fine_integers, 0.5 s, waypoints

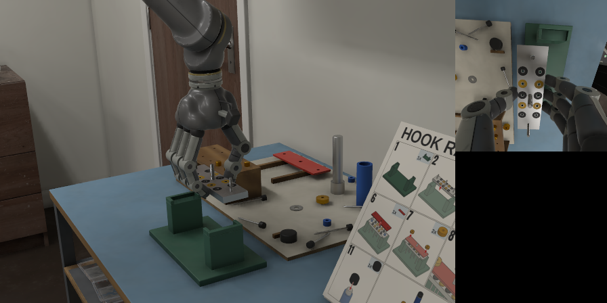R 530 -150 126, 1 0 -100, -100 7 -1, 44, tips 0 -36 176, 30 31 178, 0 31 178, -30 32 178. Base. Camera -24 -1138 540, 49 82 -31, 85 -53 -5
53013,-14965,12612,-21322,22946,-56,4433,0,-3626,17563,3034,3134,17800,0,3137,17802,-3034,3152,17809,0,0,0

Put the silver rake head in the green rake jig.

48691,-18033,11294,-21333,23012,-14,2934,0,-1719,17060,3034,2035,17577,0,2030,17576,-3034,2125,17575,0,0,0
